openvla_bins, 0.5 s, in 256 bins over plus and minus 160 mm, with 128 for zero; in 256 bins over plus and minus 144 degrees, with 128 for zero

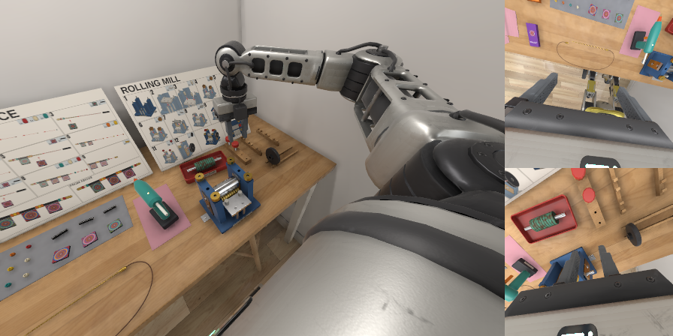R -47 -103 532, 0 70 72, 90 -32 31, 36. L -353 67 95, 0 69 72, 76 -46 45, 110. Base. Head -40 46. Camera 466, 0 -69 -72

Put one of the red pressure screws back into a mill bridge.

113 112 204 128 97 96 84 128 128 128 128 128 128 255 128 128 128 128 128
